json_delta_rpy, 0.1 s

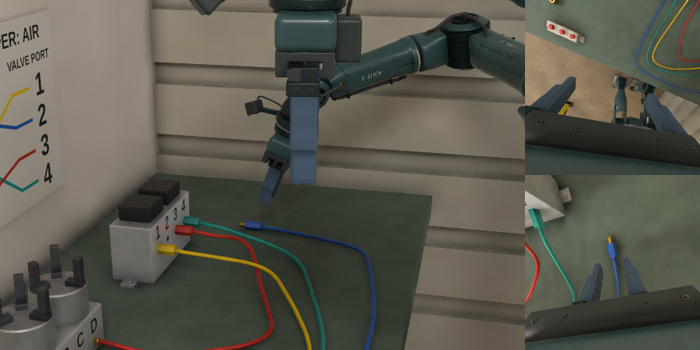R 521 -421 74, 34 -7 -94, -21 -98 -1, 32. L 439 297 381, 0 0 -100, 0 -100 0, 110. Base. Camera 423 1000 596, 7 -94 -32, -100 -7 -1

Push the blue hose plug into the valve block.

{"right": {"position": {"x": 2.3, "y": -0.5, "z": -7.0}}}
